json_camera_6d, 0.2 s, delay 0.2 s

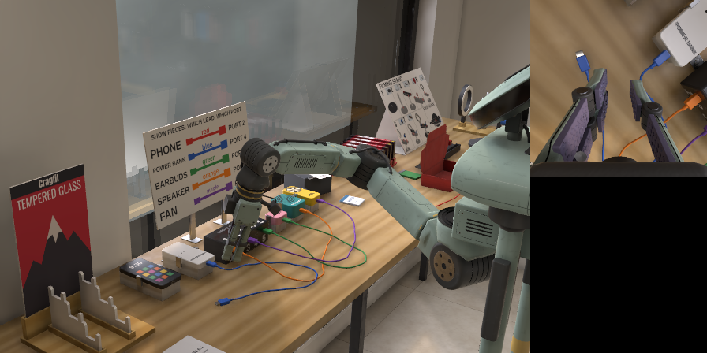R -80 172 1580, -28 88 39, -23 -45 86, 25. Base. Camera 830, 1 -94 -35
{"arm": {"position": [-0.080, 0.172, 1.580], "rotation": [-0.932, -0.156, -0.327, -0.227, -0.453, 0.862], "gripper": 0.025}, "base": [0.000, 0.000, 0.000]}

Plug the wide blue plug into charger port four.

{"arm": {"position": [-0.084, 0.206, 1.555], "rotation": [-0.888, 0.091, -0.451, -0.450, -0.368, 0.813], "gripper": 0.025}, "base": [0.000, 0.000, 0.000]}
